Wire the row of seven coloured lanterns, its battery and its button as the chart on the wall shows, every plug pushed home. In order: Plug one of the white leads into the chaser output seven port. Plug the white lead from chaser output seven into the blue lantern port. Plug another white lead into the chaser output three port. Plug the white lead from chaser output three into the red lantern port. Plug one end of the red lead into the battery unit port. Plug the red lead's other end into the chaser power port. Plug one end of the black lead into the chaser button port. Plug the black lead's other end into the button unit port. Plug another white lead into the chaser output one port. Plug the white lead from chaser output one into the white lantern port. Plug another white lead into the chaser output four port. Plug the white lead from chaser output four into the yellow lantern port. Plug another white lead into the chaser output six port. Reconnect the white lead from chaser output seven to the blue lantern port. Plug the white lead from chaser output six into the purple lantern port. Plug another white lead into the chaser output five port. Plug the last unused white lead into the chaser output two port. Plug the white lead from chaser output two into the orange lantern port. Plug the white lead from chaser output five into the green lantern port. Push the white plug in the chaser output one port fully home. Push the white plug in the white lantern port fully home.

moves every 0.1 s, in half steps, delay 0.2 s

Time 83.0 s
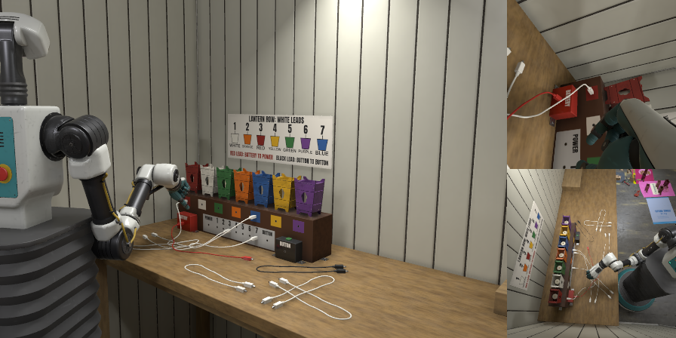C509 R439599659547579538465477591011t515528625i515565626m507543574r490540566l479539559e402607557

R558488417494530500500
R564496423491530502500
R571504429489532501500
R578516441488532499500
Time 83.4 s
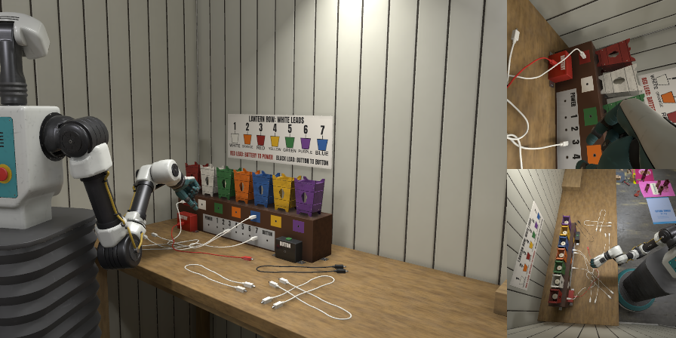C509 R452596640553581523487481597011t515528625i515565626m507543574r490540566l479539559e416607543

R581528451488532497500
R582540461488530497500
R578550469488526497500
R574562474491526495500
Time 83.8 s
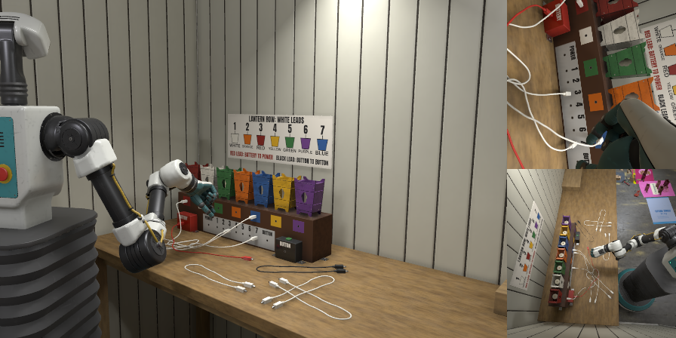C509 R470602626557582503510489599011t515528625i515565626m507543574r490540566l479539559e434600531

R568570480491524495500
R555574489491520495500
R542570498492518493500
R524562505492514493500
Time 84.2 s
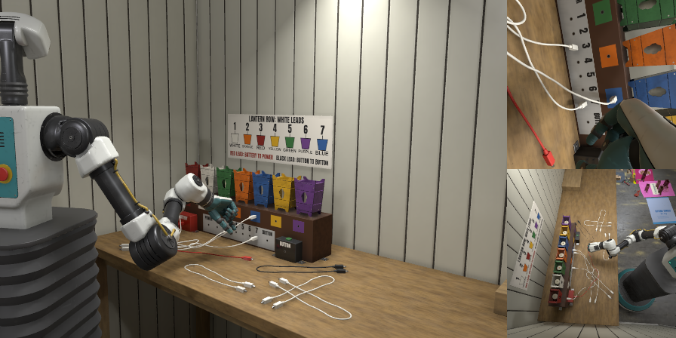C509 R486616620558580486528496596011t515528625i515565625m507543574r490540566l479539559e436598529

R510548509493508494500
R500526506495504494500
R498508501
R498498501500500500500
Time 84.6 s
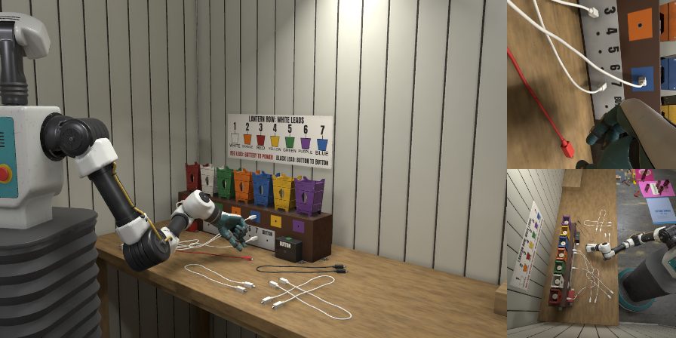C509 R491629621559577476537500593011t515528625i515565625m507543574r490540566l479539559e429602535

R498496499
hold
R498498501
R503508503500504500500
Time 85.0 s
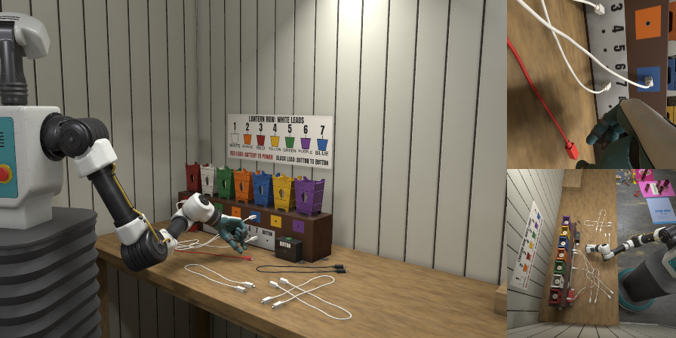C509 R491629621560577476537500593011t515528625i515565625m507543574r490540566l479539559e429602535

R510518503500508500500
R512522503500508500500
R510522503
R506520500500502500500
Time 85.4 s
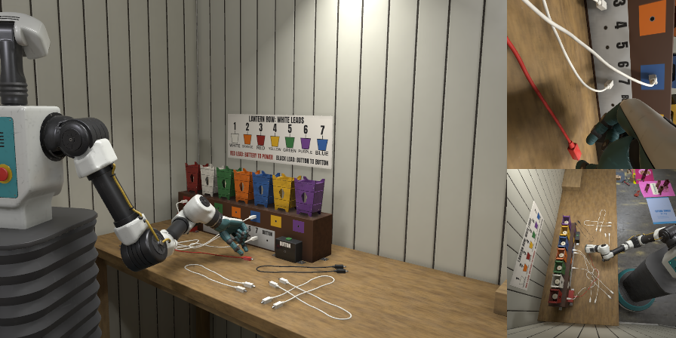C509 R493632621558577474541500591011t515528625i515565625m507543574r490540566l479539559e428602538

R502514499
hold
R498500499
hold
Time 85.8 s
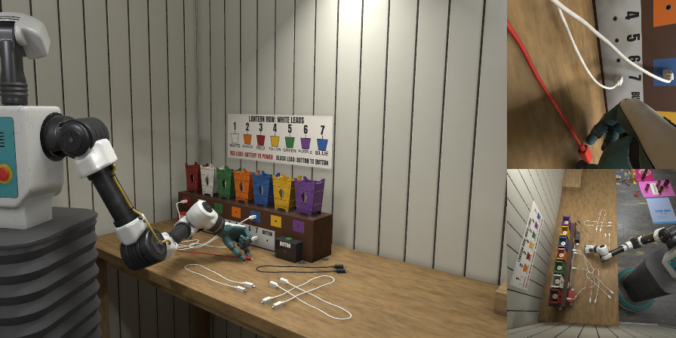C509 R494636621558577473542500591011t515528625i515565625m507543574r490540566l479539559e428603539

hold
Rt500506500i500495500
hold
Rt501506500i501494500
Rt501506500i501493500
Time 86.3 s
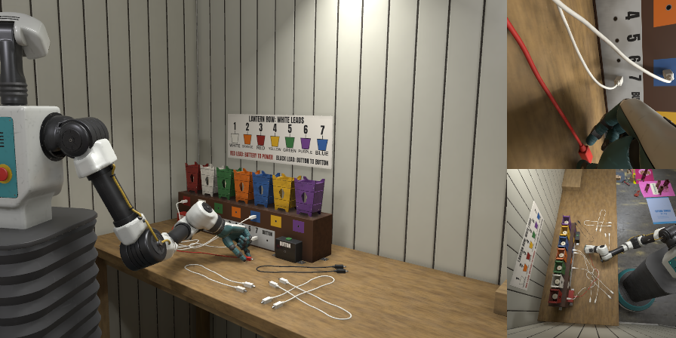C509 R494636621558577473542500591006t514532625i515563626m507543574r490540566l479539559e428603539

Rt500506500i501493500
R497502497500500500500t500506499i501491499
Rt500504498i501493497
R499502498t501509497i502488496m500500498r500500498l500500499
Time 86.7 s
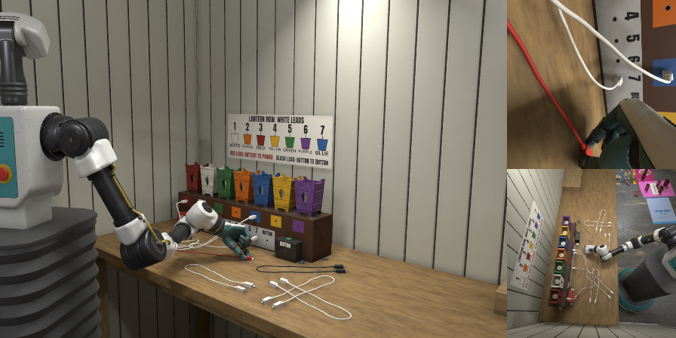C509 R494636621558577473542500591000t515536625i515560627m507543574r490540566l479539559e428603539

Rt502514495i503483494m500500497r500500497l500500497
Rm500500497r500500497
Rt502514495i503483494m500500497r500500497l501500497
Rm500500497r500500497
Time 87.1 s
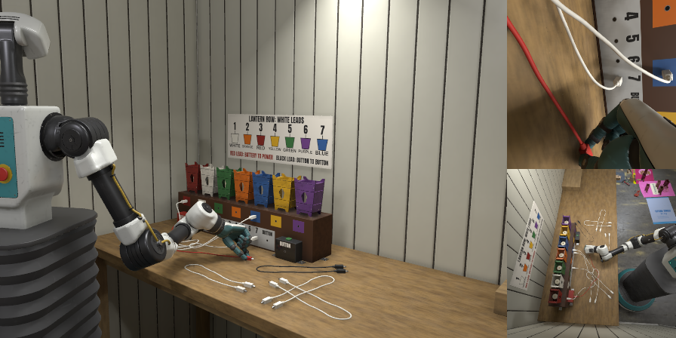C509 R495636621559577473542499591000t515537624i516559626m507543571r490540563l479539557e428603538

Rm500500497r500500497l501501498
Rm500500497r500500497l500500498
hold
Rm500500497r500501497l500500498
hold
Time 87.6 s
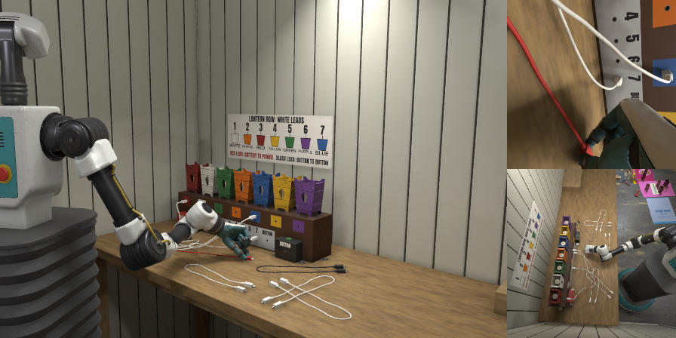C509 R495636621559577473542499591000t515537624i516559626m507544567r490540559l479540553e428603538

R497494497t502520492i504477490m500500497l500501499
R496480499t503524490i505474488m500501498r499501499l500501499
R488460492499498498500i503474488
R478438477498492493500t505521492i501477490m500501499r500501499l500501499
R462428460497486489500t505514495i501485494r500501499
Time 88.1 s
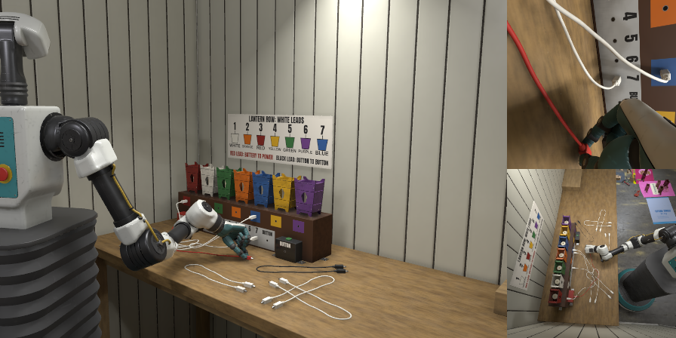C509 R494634621558577473542500591000t513538624i518558626m507544563r490541557l479541552e428602537

R449426452494478486500t505512496i502486495
R444428469495472488500t504516494i503484494r500501499
R443432502496468491500t503519493i503482493
R446442534498466493500t502521492i503479492
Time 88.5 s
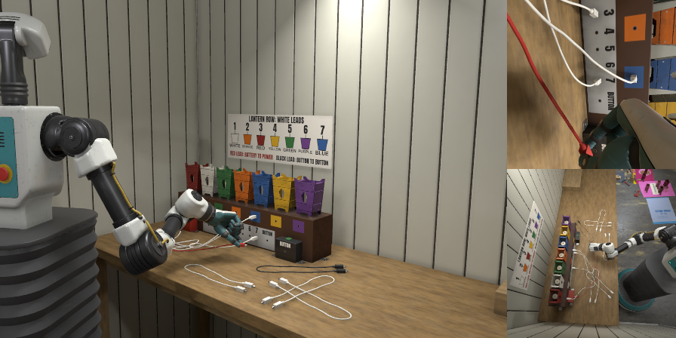C509 R486619613568570480529499596000t516537625i516558626m507545563r490542556l478542551e431600523

R449452560501464496500t503523491i504477490
R455464576500464500500t503521492i504479491
R461478584499464504500t502513495i502486495
R465490590499464504500t502516494i502484494
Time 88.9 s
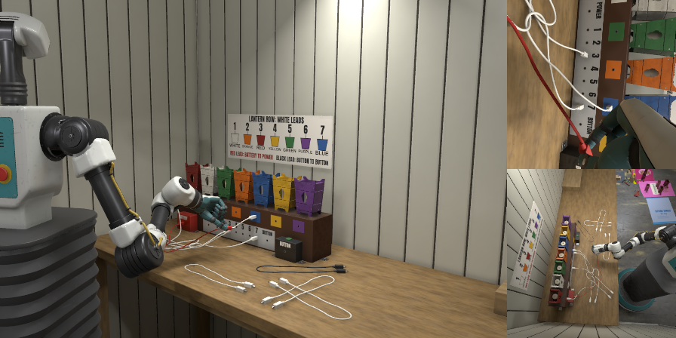C509 R475607622574567498503499600000t516537624i516558626m507545563r490543556l478542551e426603530

R469500593499464504500t502518493i502481493
R470506595498464506500t503521492i504479492
R470510595498466506500t503523491i504477490
R468516595498466506500t504525490i504475489
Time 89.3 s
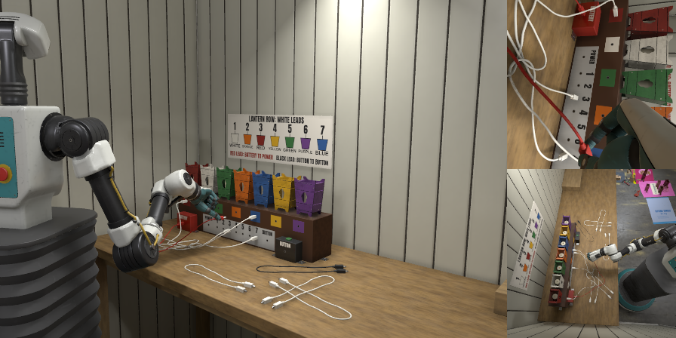C509 R468606643570569517476500597000t515537624i516558626m507545563r490543556l478542551e421605546

R465522592498466506500i500474488
R462528589498466506500
R457534581498466506500t506524490i504475489
R451542573498468506500
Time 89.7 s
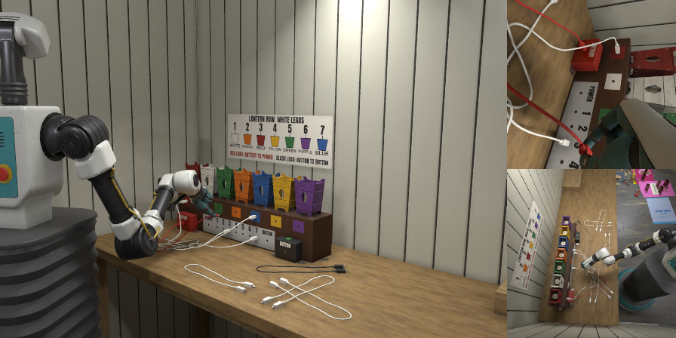C509 R460610665561572533452500588000t514537624i517558626m507545563r490543556l478542551e417602563

R444552563496470505500
R445556553497472503500
R455556547497476503500
R474542538497482503500
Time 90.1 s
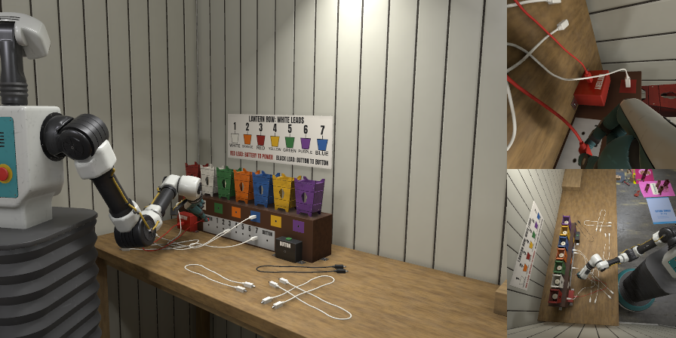C509 R449621681549575544433500574000t516537624i516558626m507545563r490543556l478542551e412599574

R496518528
R511502518
R513496512t503522491i504478491
R507496506t502515495i503485495
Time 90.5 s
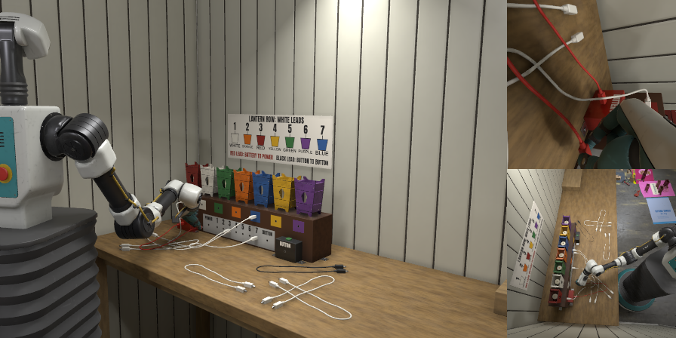C509 R445629689543577547425501567000t516537624i516558626m507545563r490543556l478542551e412594580

Rt502512496i502488496
Ri501487495
hold
hold
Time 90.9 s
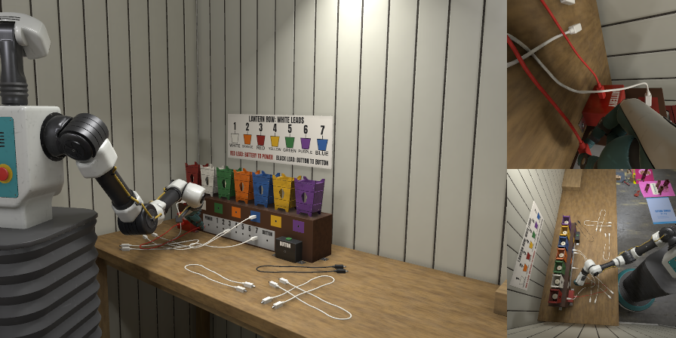C509 R447629691543577548426500567000t517537624i516558626m507545563r490543556l478542551e413593581

R501494502507494496500
R507492506513490491500
R508492507
R507494506
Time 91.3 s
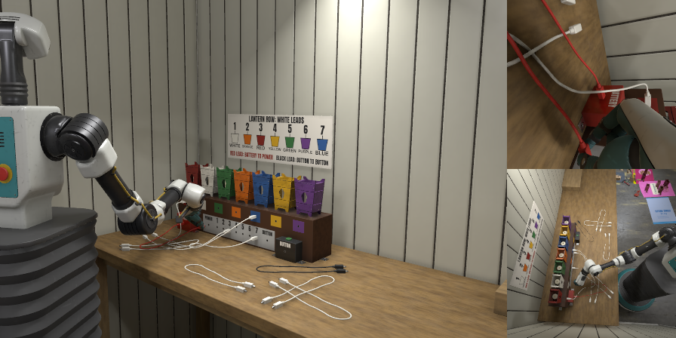C509 R447628692543574551424500565000t517537624i516558626m507545563r490543556l478542551e414594581

R504496507
R505496506
R505496504
R503496505t500513496i502486495
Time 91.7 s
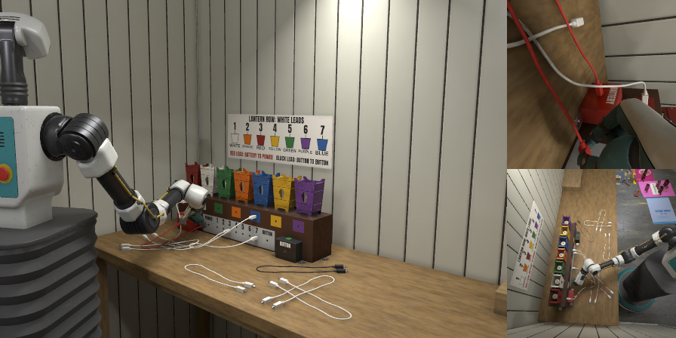C509 R449628693544572554423499563000t517537624i516558626m507545563r490543556l478542551e415592582

R503496505
R505494504
R506494502501500498500t501516494i503484494
Rt500518493i503482493
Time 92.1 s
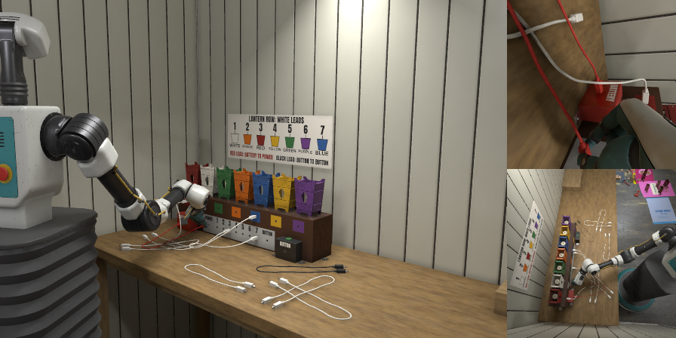C509 R450628695543572554423499563000t517537625i516558626m507545563r490543556l478542551e416591583

Rt501521492i504479492
Rt501522491i504476490
Rt501525490i501474488
Rt505526489i497474487
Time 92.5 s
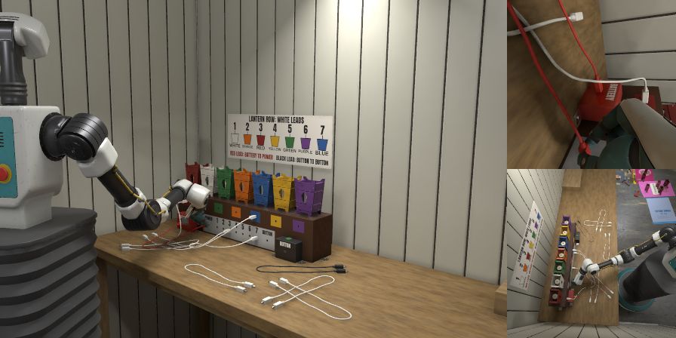C509 R451628695544572554423500563000t517537624i524557626m507545563r490543556l478542551e416591584

Rt508525489i503474488
R501494502t509526489i504475489
R507494506
R510494507
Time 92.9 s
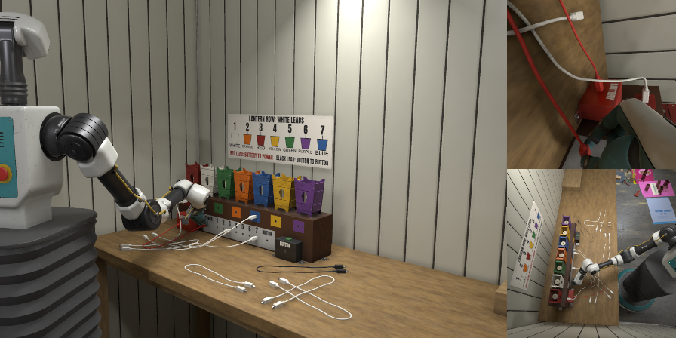C509 R450628695544572553423500563000t513537624i516557626m507545563r490543556l478542551e416591584

R512494508
R514494508
R514496508
R514498508
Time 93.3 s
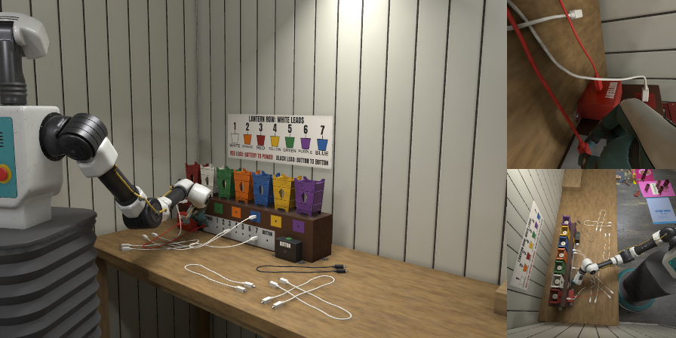C509 R451628696543573554422499563000t517537624i517558626m507545563r490543556l478542551e417589585

Rt502525489i505473487
hold
hold
Rt499524490
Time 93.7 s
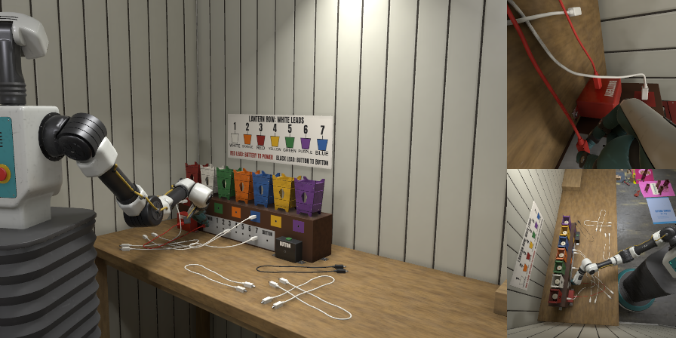C509 R452628696543573554422499563000t520538624i516559626m507545563r490543556l478542551e417588586

R512496503
hold
R512496501
R514494502
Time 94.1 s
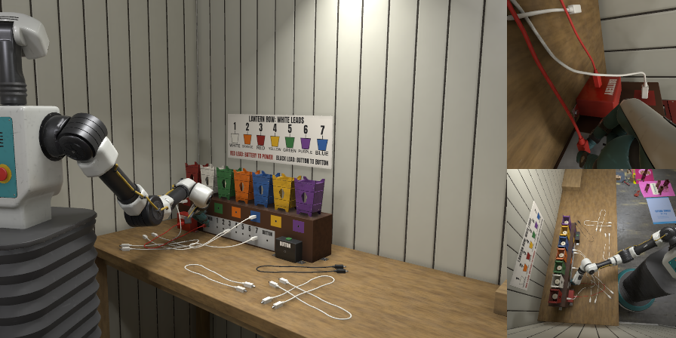C509 R452628697543573554422499563000t519539624i515559626m507545563r490543556l478542551e417588586

Rt498523490
hold
hold
R504496499501500498500t499513495i503483494
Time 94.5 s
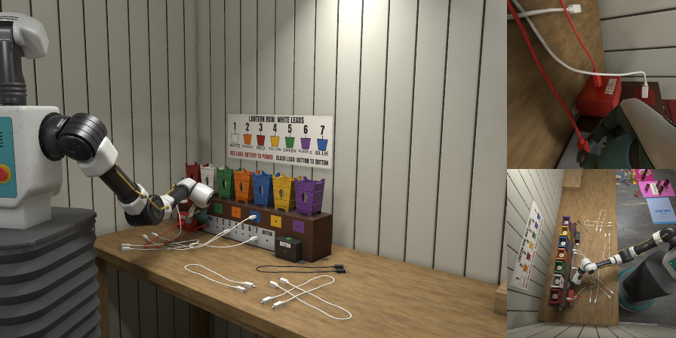C509 R452628697543573554422499563000t519539624i515559626m507545563r490543556l478542551e418588586

R499496498500500500500t500501500i500498500
R497496497t501498500i500502500
R499496498t500496500i499503500
R501496498t499492500i499507499m500500502r500499502l500499501
R499492498t498492500i500505498m500499505r500499504l500499504
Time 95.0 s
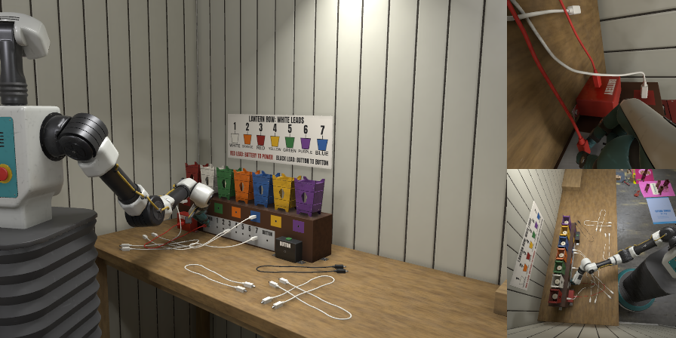C509 R452628696542573554422499563002t519537624i515562627m507545563r490543556l478542551e418588586

R489484488t497494500i500503499m500497506r500498507l500499503
R478472475i500499500m499499506l501499505
R479460465500502500500t498499500m499501504r500500502l500500503
R491450460499506502500m500501504r500500502l500500503
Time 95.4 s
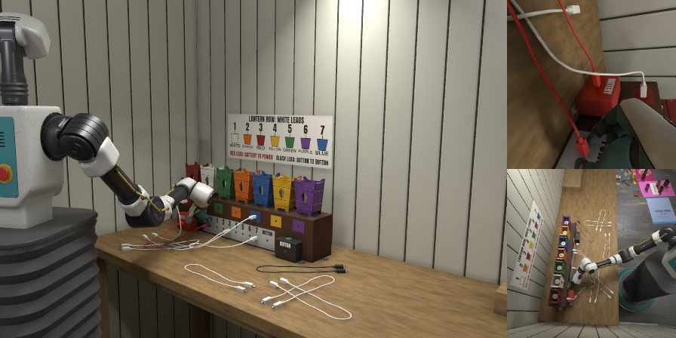C509 R451626695542573554422499563011t517529624i515567625m507543568r490541561l478540554e417591583

R520446454499512504500t499500500m500500502r500500502
R547444447499518504500m500500502
R557446440499522504500m500500502r500500502l501500501
R556448435496522505500
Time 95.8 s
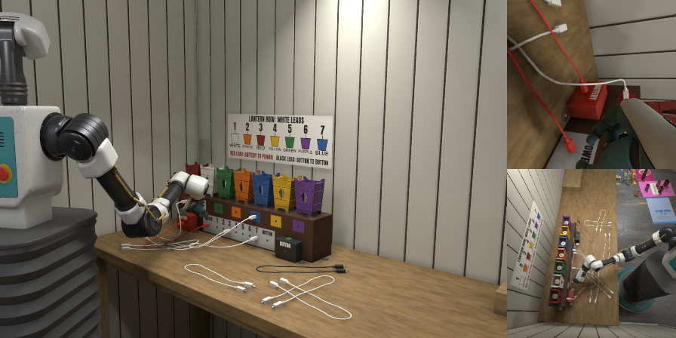C509 R453615685545574551426498568012t515528624i515566626m506543572r490541564l478540558e420595575

R553452432495524503500
R550452429496526501500l500499501
R546456428496526501500
R543458431496524501500
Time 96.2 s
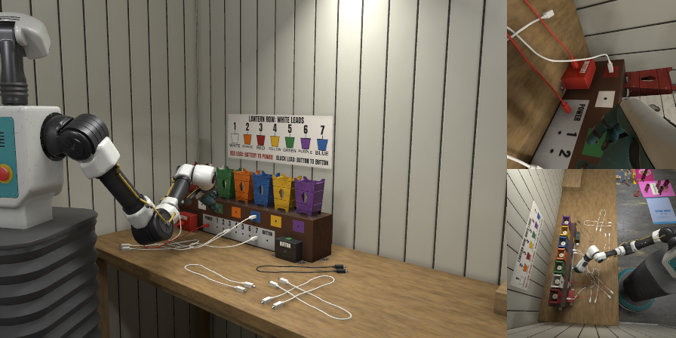C509 R466605671551576540440498580011t515528624i515566626m507543574r490541566l479540559e431595564

R536464440496520501500
R529470452496516501500
R514482473496510499500
hold
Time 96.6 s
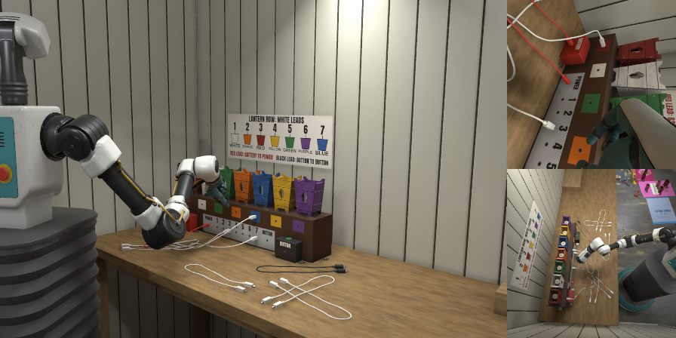C509 R476597656556578529454500589011t515528624i515566626m507543574r490540566l479539559e441592553

hold
hold
hold
hold
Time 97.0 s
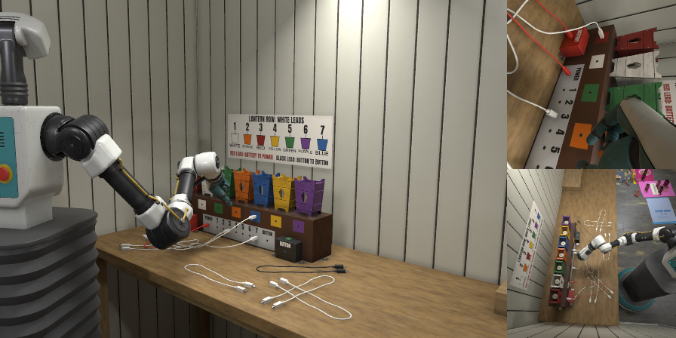C509 R477596654557578527457501590011t515528624i515566626m507543574r490540566l479539559e442592553

B502498495
B507492482
R500498500 B514484464
B521476450
